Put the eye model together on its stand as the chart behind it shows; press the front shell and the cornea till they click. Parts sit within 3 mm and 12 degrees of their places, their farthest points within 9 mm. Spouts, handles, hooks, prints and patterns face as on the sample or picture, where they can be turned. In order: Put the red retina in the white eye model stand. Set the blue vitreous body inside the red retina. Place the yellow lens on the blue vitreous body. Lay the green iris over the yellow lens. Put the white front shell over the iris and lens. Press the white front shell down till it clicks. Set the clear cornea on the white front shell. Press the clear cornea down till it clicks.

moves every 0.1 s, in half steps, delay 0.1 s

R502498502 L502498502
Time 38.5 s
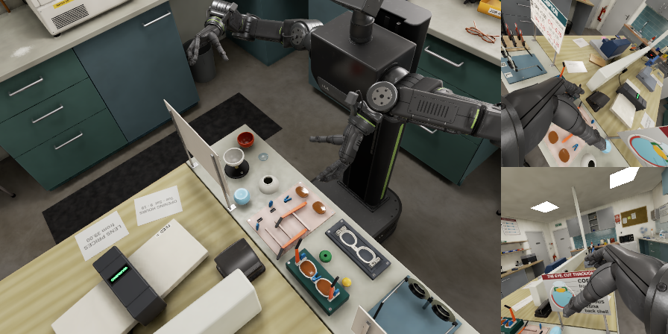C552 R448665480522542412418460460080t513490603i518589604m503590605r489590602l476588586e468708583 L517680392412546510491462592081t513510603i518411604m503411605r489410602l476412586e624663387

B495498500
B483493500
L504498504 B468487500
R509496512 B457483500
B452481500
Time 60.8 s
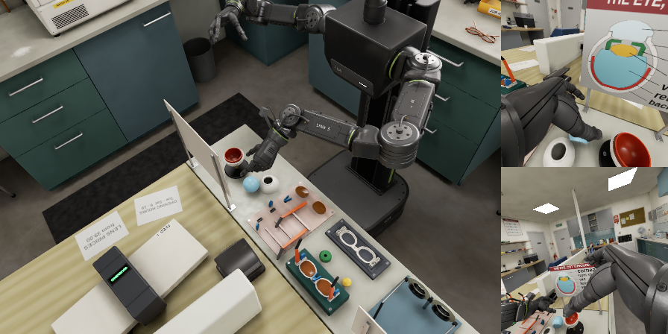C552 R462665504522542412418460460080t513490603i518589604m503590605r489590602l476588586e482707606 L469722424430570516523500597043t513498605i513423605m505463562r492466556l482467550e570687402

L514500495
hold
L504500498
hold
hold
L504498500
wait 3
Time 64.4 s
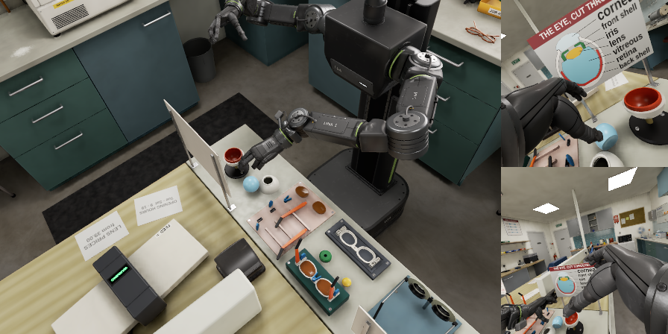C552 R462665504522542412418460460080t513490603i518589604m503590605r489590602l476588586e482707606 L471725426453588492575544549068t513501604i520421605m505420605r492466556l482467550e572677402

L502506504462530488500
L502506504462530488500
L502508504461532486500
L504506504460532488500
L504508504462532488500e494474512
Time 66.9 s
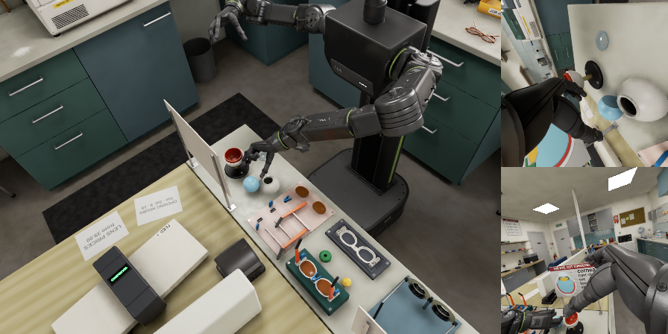C552 R462665504522542412418460460080t513490603i518589604m503590605r489590602l476588586e482707606 L472735428445556438564480426068t513501604i520421605m505420605r492466556l482467550e566665409

hold
hold
hold
hold
L500510496
L496522492
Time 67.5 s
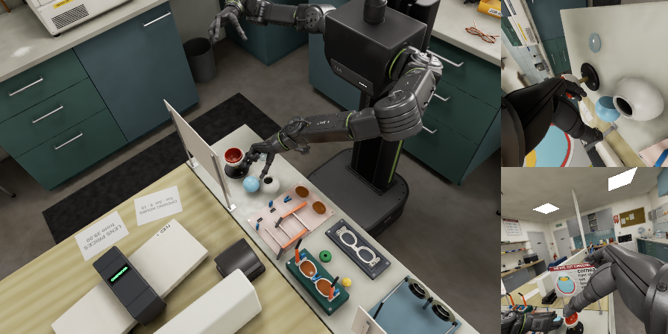C552 R462665504522542412418460460080t513490603i518589604m503590605r489590602l476588586e482707606 L472736428445555437563478425068t513501604i520421605m505420605r492466556l482467550e566667408

L493536486
L489542484
L489542484
L489538484
L493530488
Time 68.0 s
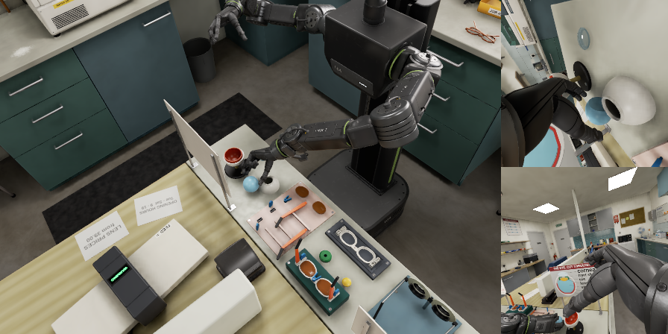C552 R462665504522542412418460460080t513490603i518589604m503590605r489590602l476588586e482707606 L470744425445555437563478425068t513501604i520421605m505420605r492466556l482467550e564674407

L494522490
L498512494
hold
hold
Lt500497500i500502500m500503500
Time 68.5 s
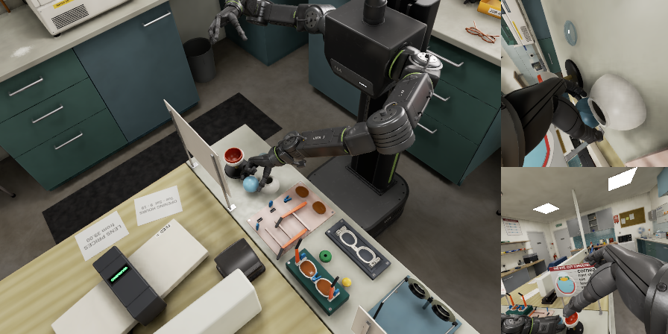C552 R462665504522542412418460460080t513490603i518589604m503590605r489590602l476588586e482707606 L469747424445555437563478425068t513501604i520421605m505420605r492466556l482467550e563677406

Lt500491500i500508500m500509500
Lt500488500i500512500m500512500
Lt500498500i501500500m500501500
Lt500494500i500502500m500502500r500500499l500500499
Lt500490500i500503500m500504500r500500497l500500498
